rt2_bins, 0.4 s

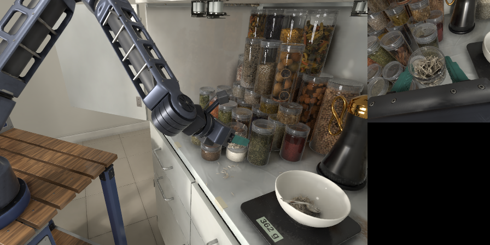R 754 269 127, 55 67 -50, 77 -63 0, 67. Camera 818 -293 453, -33 83 -46, 93 37 0

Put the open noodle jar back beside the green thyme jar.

0 82 184 142 128 128 128 114
